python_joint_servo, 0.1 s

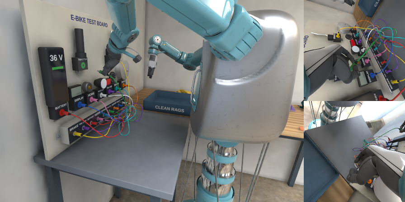R joints 50 53 -27 107 -96 103 118, 438 -313 241, 18 -28 -94, -13 94 -31, 12, tips 17 28 106, 17 66 108, 6 44 74. L joints 129 43 -126 124 53 -37 22, 506 130 307, 54 20 -82, -34 94 0, 0, tips 18 -36 105, 19 -57 107, 7 -46 62. Torso joints 338. Base. Camera 119 744 429, 27 -92 -30, -96 -29 4
right.servo_j([0.873, 0.921, -0.475, 1.869, -1.676, 1.798, 2.056])
right.gripper.move(0.012)
right.move_thumb(0.017, 0.028, 0.106)
right.move_index(0.017, 0.066, 0.108)
right.move_middle(0.006, 0.044, 0.074)
left.servo_j([2.252, 0.756, -2.193, 2.167, 0.933, -0.649, 0.378])
left.gripper.move(0.000)
left.move_thumb(0.018, -0.036, 0.105)
left.move_index(0.019, -0.057, 0.107)
left.move_middle(0.007, -0.046, 0.062)
torso.move(0.338)
base.move(0.000, 0.000, 0.000)

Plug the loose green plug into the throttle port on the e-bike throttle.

right.servo_j([0.874, 0.921, -0.475, 1.870, -1.675, 1.799, 2.056])
right.gripper.move(0.013)
left.servo_j([2.311, 0.765, -2.227, 2.052, 1.293, -0.465, -0.081])
left.move_thumb(0.021, -0.057, 0.092)
left.move_index(0.024, -0.036, 0.091)
left.move_middle(0.007, -0.045, 0.062)
